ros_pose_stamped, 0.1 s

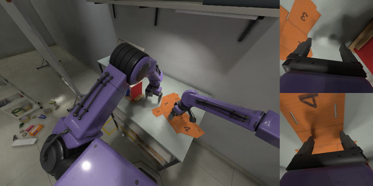R 518 7 829, 5 9 -99, -84 54 1, 85. L 563 202 836, 0 -3 -100, 0 100 -3, 94. Base. Camera 117 42 1395, 58 36 -73, 53 -85 0
right_pose: {position: {x: 0.5182, y: 0.0067, z: 0.8287}, orientation: {x: -0.480, y: 0.875, z: 0.030, w: 0.043}}
right_gripper: {position: 0.0850}
left_pose: {position: {x: 0.5632, y: 0.2015, z: 0.8364}, orientation: {x: -0.002, y: -1.000, z: 0.016, w: 0.001}}
left_gripper: {position: 0.0940}
base: {forward: 0.0000, left: 0.0000, turn_left: 0.000}

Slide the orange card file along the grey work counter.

right_pose: {position: {x: 0.5187, y: 0.0061, z: 0.8150}, orientation: {x: -0.480, y: 0.875, z: 0.034, w: 0.043}}
left_pose: {position: {x: 0.5635, y: 0.2015, z: 0.8368}, orientation: {x: -0.002, y: -1.000, z: 0.016, w: 0.001}}
